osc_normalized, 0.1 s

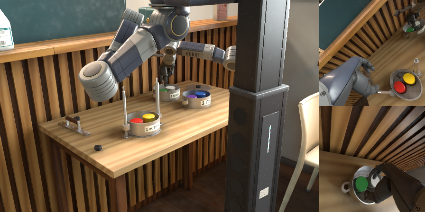R 597 -118 93, 0 0 -100, 91 -41 0, 44, tips 15 17 124, 23 76 125, 6 76 125, -10 40 66, -21 39 59. L 336 252 259, 0 0 -100, -100 0 0, 44, tips 15 -17 124, 24 -76 125, 6 -76 125, -10 -40 66, -22 -39 59. Base. Camera -806 846 579, 78 -52 -34, -56 -83 -2

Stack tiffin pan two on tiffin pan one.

[0.000, 0.000, 0.000, 0.000, 0.000, 0.000, 0.08, 0.000, 0.000, 0.000, 0.000, 0.000, 0.000, 0.000, 0.000, 0.000, 0.000, 0.000, 0.000, 0.000, 0.000, 0.000, 0.002, -0.001, 0.000, 0.000, 0.000, 0.000, 0.08, 0.000, 0.000, 0.000, 0.000, 0.000, 0.000, 0.000, 0.000, 0.000, 0.000, 0.000, 0.000, 0.000, 0.000, 0.000, 0.130, 0.016, -0.042]
